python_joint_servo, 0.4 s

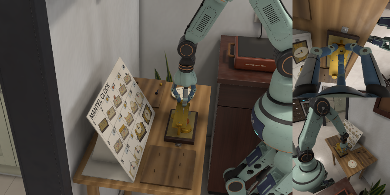R joints 11 19 127 4 26 -162, 357 -71 886, 1 0 -100, -85 53 0, 22, tips 0 -18 147, 17 9 147, -17 10 147. Torso joints 270. Base. Camera 597 1303 1816, -5 -83 -55, -100 6 0
arm.servo_j([0.188, 0.331, 2.217, 0.072, 0.449, -2.830])
arm.gripper.move(0.022)
arm.move_thumb(0.000, -0.018, 0.147)
arm.move_index(0.017, 0.009, 0.147)
arm.move_middle(-0.017, 0.010, 0.147)
torso.move(0.270)
base.move(0.000, 0.000, 0.000)

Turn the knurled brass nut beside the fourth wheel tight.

arm.servo_j([0.187, 0.331, 2.220, 0.068, 0.444, -1.907])
arm.gripper.move(0.005)
arm.move_thumb(0.000, -0.006, 0.141)
arm.move_index(0.001, 0.001, 0.138)
arm.move_middle(0.002, -0.001, 0.137)
